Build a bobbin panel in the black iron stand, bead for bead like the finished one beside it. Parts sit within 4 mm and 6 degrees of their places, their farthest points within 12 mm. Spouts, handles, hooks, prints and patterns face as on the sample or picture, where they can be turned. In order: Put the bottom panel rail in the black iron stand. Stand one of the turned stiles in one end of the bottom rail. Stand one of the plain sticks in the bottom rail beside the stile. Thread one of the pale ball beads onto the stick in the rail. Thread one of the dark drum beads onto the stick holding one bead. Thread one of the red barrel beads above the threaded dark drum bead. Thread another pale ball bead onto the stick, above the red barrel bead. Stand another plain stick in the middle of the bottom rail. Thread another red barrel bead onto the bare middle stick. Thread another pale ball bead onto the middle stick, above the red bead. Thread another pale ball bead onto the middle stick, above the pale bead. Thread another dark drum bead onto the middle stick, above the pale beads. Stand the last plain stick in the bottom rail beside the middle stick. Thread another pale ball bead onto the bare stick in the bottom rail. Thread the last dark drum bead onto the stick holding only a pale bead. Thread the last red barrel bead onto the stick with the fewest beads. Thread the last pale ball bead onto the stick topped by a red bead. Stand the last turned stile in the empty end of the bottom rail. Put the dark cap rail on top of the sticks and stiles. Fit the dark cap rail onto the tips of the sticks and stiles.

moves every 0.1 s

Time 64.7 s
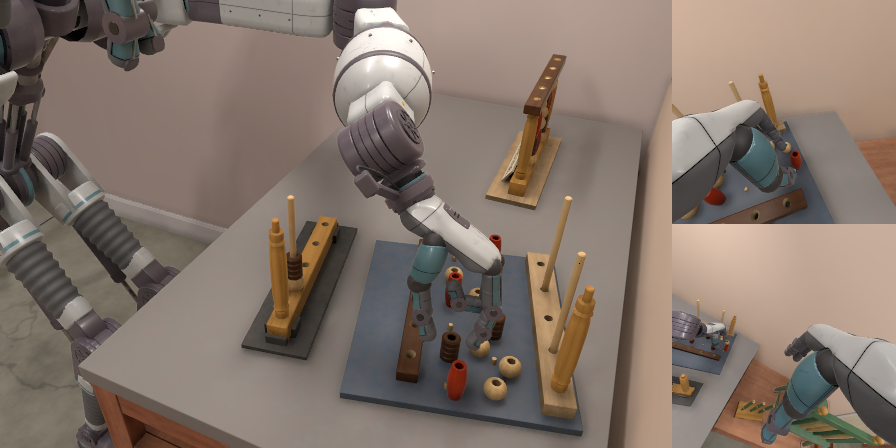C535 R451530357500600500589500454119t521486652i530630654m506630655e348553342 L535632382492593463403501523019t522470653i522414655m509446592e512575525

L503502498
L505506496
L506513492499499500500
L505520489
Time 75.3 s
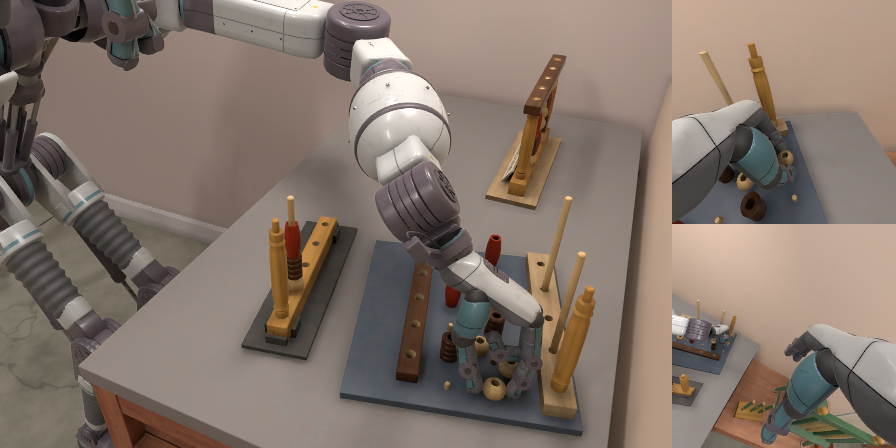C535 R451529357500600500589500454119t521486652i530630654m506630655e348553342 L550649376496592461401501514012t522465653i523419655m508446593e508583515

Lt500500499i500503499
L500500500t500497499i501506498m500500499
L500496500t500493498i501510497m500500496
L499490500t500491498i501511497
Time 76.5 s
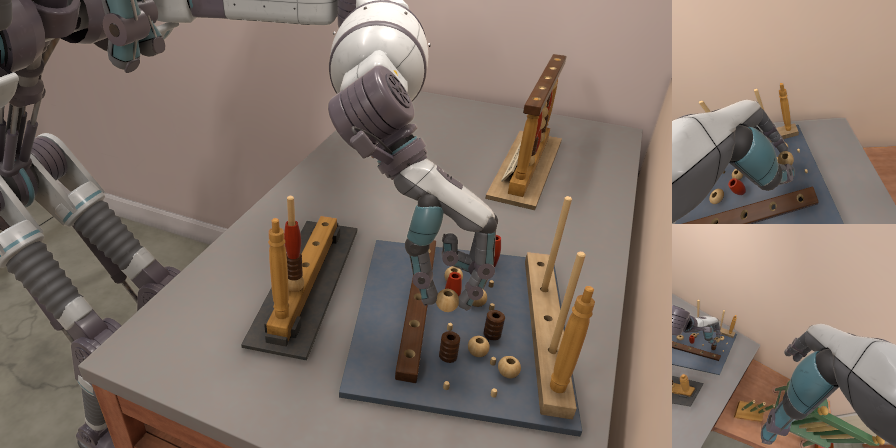C535 R451530357500600501589500454119t521486652i530630654m506630655e349554342 L533622392495592461401501516011t521465653i523421655m508445580e514570532

L463473534501503501500e505483533
L462475534501503501500m500499499e504485532
L462476534501503501500e503485531
L462476535501503501500e502486530
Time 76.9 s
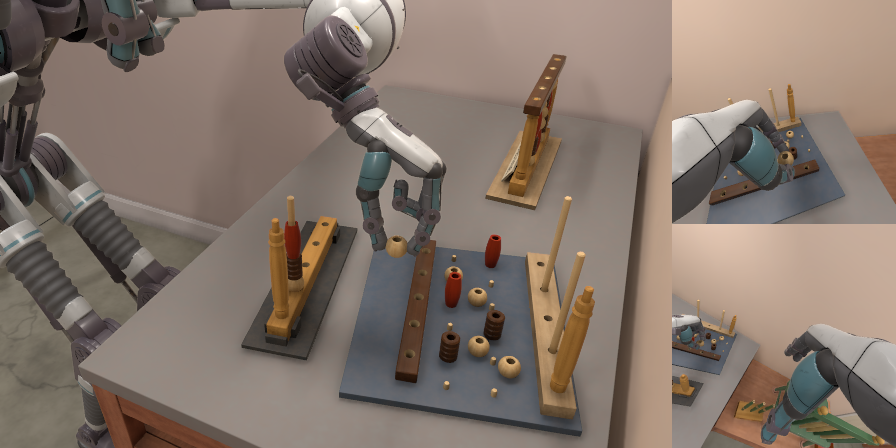C535 R451530357500600501589500454119t521486652i530630654m506630655e349554342 L518611406494592461402501520011t521465653i523421655m509445579e515563545

L462475534501503501500e501485528
L462476535502503501500e500486526
L461476534502503501500e499483524
L460477533501503501500e498485521
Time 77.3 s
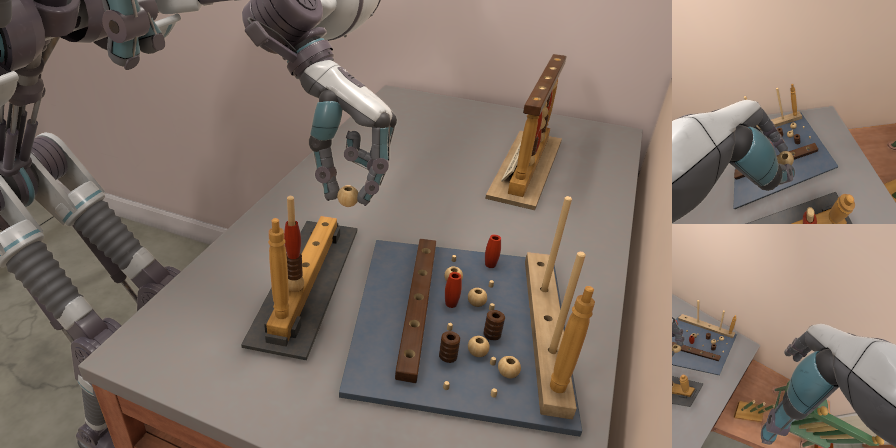C535 R451529357500600500589500454119t521486652i530630654m506630655e348553342 L502601421492592462403501523011t521465653i523421655m509445579e515557556

L462481529e498487516
L466484523501502500500e498486510
L471492512
L477497502
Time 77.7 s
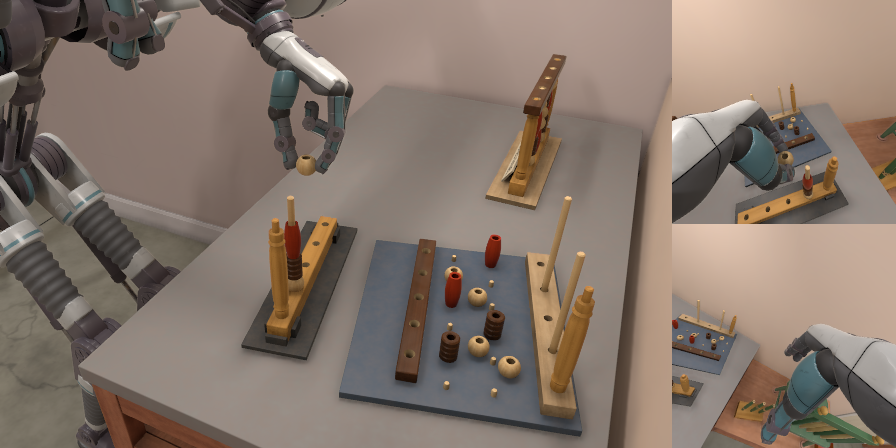C535 R451529357500600500589500454119t521486652i530630654m506630655e349554342 L488596428492592462403502525011t521465653i523421655m509445579e515552561

L485502495
L492504492
L497503494501500501500
hold
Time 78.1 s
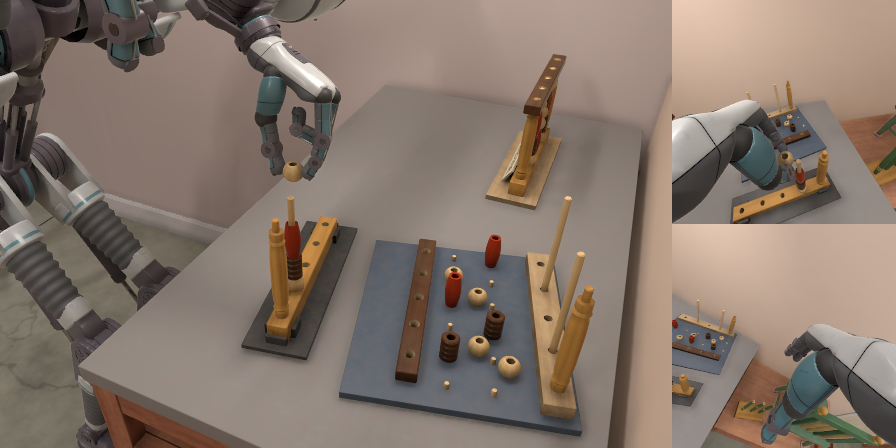C535 R451530357500600500589500454119t521486652i530630654m506630655e349554342 L485597426491593463403500525011t521465653i523421655m509445579e515552557

hold
hold
hold
hold
L500502496
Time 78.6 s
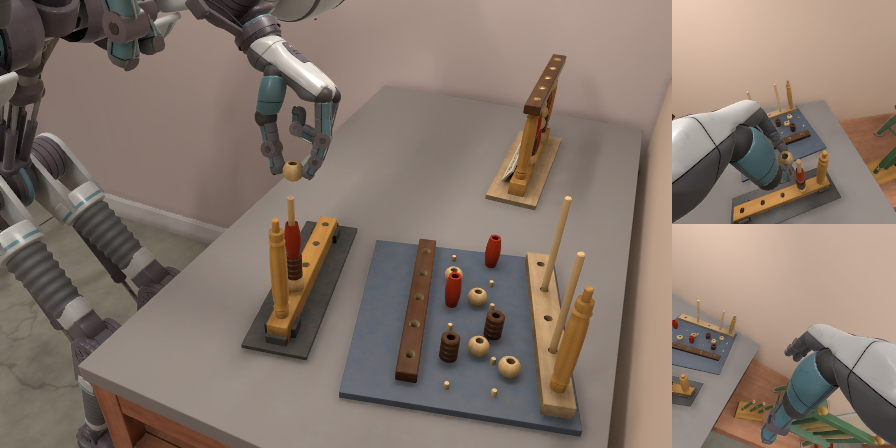C535 R451530357500600500589500454119t521486652i530630654m506630655e349554342 L485597426491593463403500525011t521465653i523421655m509445579e515552556

L499503492500500501500
L498505487500500502500
L498507485499500502500
L499509489e500503491
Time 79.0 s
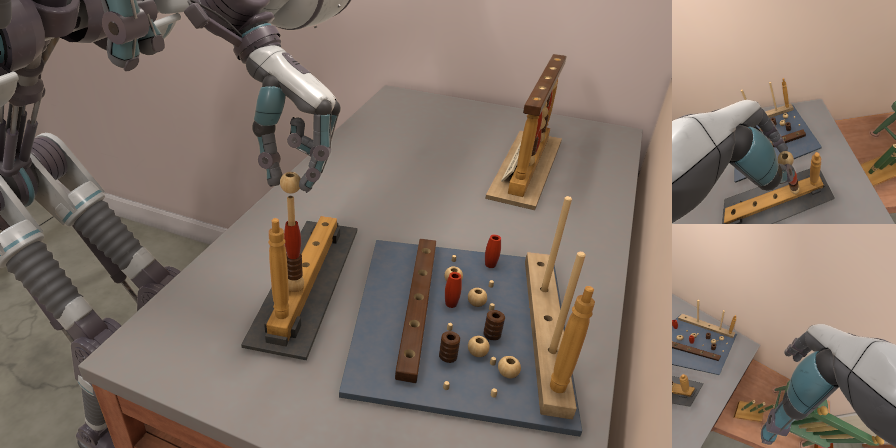C535 R451530357500600500589500454119t521486652i530630654m506630655e349554342 L484599421489592463403498525011t521465653i523421655m509445579e515554552

L499510495
L500511500
L500515501t502490498i501508498
L500519501
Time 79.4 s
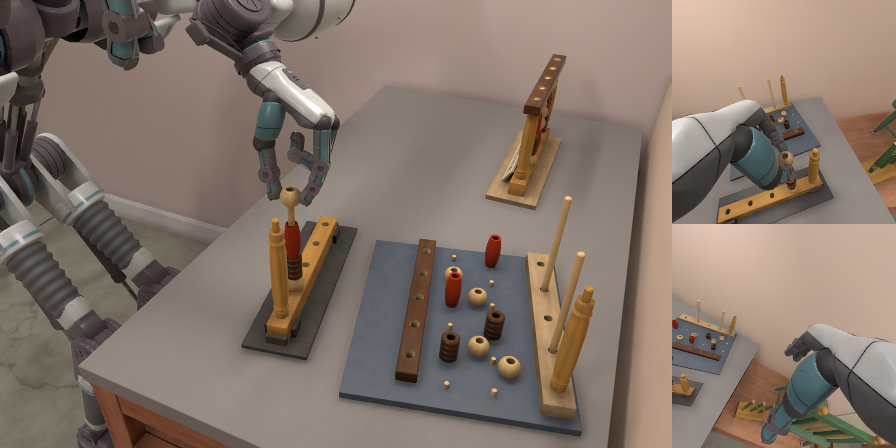C535 R451529357500600500589500454119t521486652i530630654m506630655e349554342 L484604420489592463403498525011t522465653i523421655m509445579e515556551

L500522501
L500518500
L500513500500500501500t501493498i501507498e500505500
L500507500t500498500i500502500
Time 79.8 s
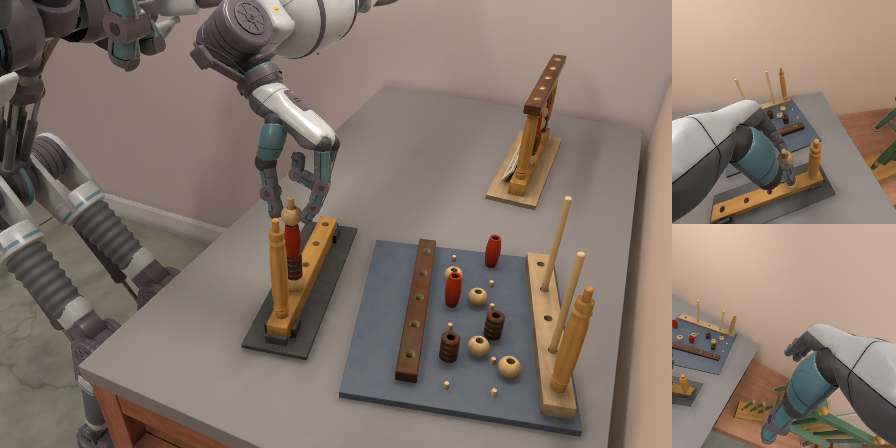C535 R451529357500600500589500454119t521486652i530630654m506630655e349554342 L484611420488592463403498526011t522465653i523421655m509445579e516561551

Lt500501500i500499500
hold
L500501500t500501500i500499500
Li500499500
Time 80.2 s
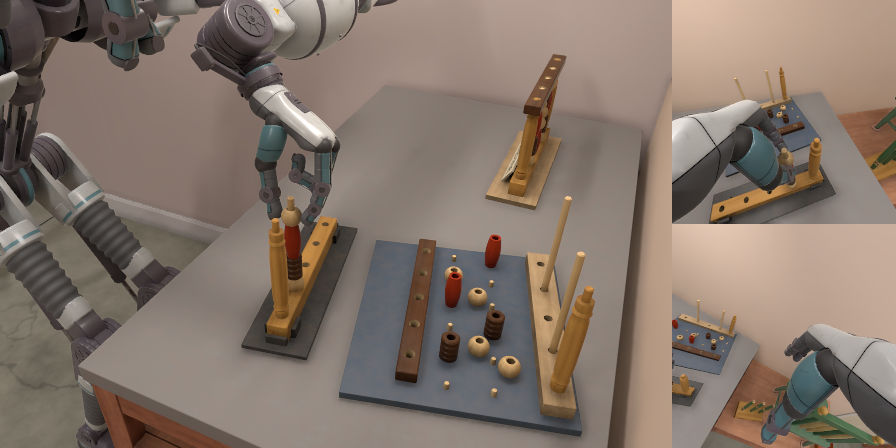C535 R451530357500600500589500454119t521486652i530630654m506630655e348553342 L484612420488592463403498526014t522467653i523419655m509445579e516561551

Lt500503500i499497500
Lt500507500i499492500m500501504
Li499494500m500501508
Lt500503500m500502509
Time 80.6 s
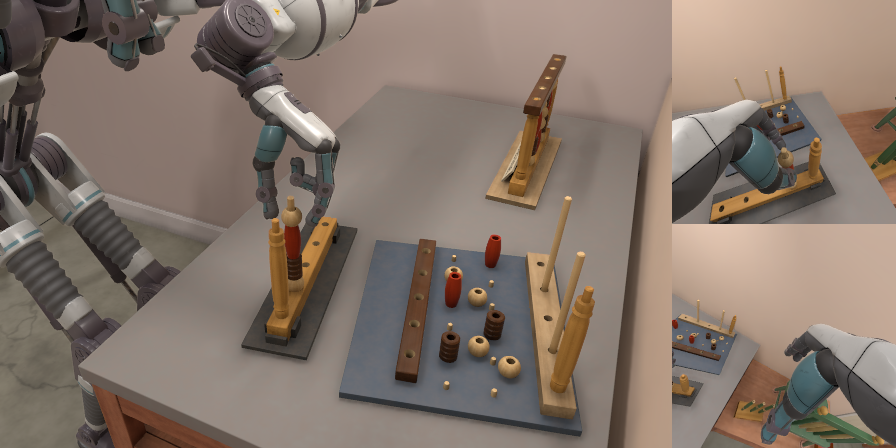C535 R451529357500600500589500454119t521486652i530630654m506630655e349553342 L484612420488592463403498526023t521473653i522412655m509446585e516561551

L500499501m500500504
L500496502t500499500m500500503
L502491505m500500503
L504483509m500500503
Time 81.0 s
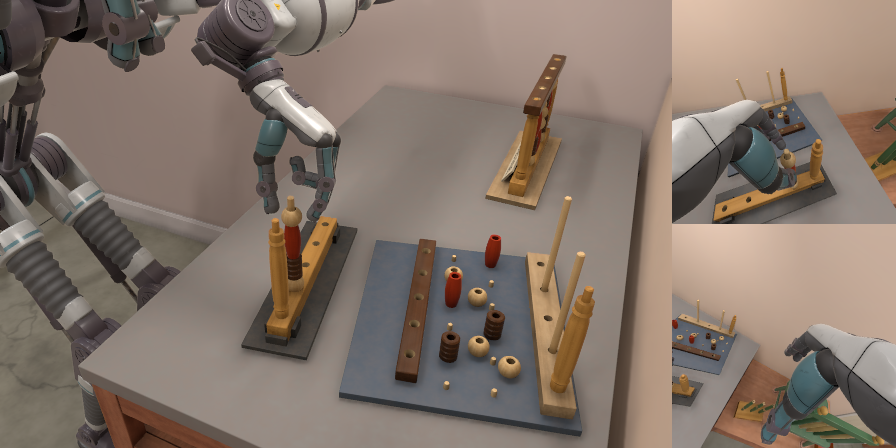C535 R451530357500600500589500454119t521486652i530630654m506630655e349553342 L485609422488592463403498526022t522472653i522412655m509447590e516560552

L508475513m500500503
L518470513501500499500m500499502e498481519
L531471511503500499500m500499502e497479519
L543476506505500499500e498483516
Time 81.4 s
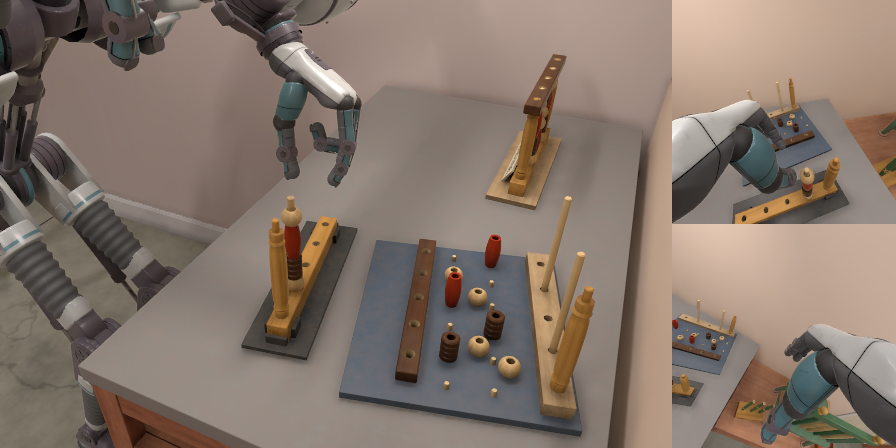C535 R451529357500600500589500454119t521486652i530630654m506630655e349554342 L494598427489593465403498525023t522472653i522412655m509446592e515554560

L550481501506500498500t500498500i501504500e498488510
L553487498506500498500t500495500i501507500e499493505
L554489496506500497500t500495500i501507500e499492500
L554491496507500497500t500495500i501505500e499492495
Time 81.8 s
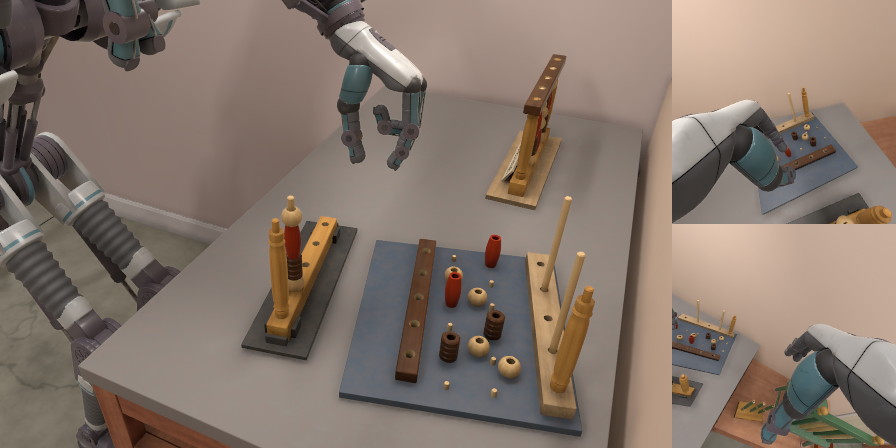C535 R451529357500600500589500454119t521486652i530630654m506630655e348553342 L516592427492596474403498526014t522467653i523419655m509446593e514550562

L554492495507500497500t500496500i500503500e499492489
L554494494508500497500t500499499i500503499e499492486
L555493494507500496500t500495499i500506498m500500498e499492484
L555494494507500496500t500499500i500499500m500500501e499494483
